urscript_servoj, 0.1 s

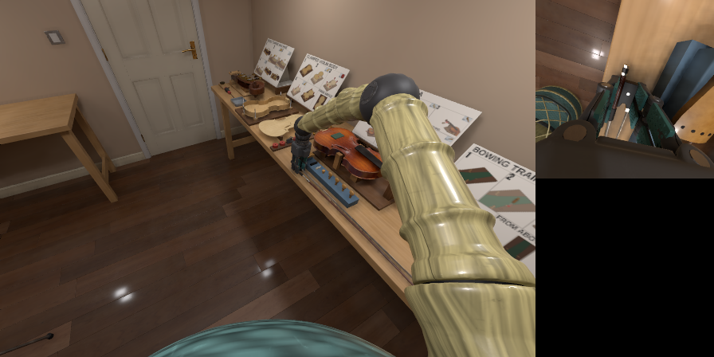R joints 105 11 20 58 -28 -52 -12, 960 -235 -3, -1 1 -100, 42 -91 -1, 27. Torso joints 674. Base. Head -5 43. Camera 133 -8 706, 73 -6 -68, -9 -100 0
servoj([1.8387, 0.1967, 0.3445, 1.0196, -0.4831, -0.9054, -0.2105])
rq_move(193)
set_torso([0.674])
set_base([0.000, 0.000, 0.0000])
set_head([-0.0865, 0.7504])

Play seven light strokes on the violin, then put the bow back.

rq_move(169)
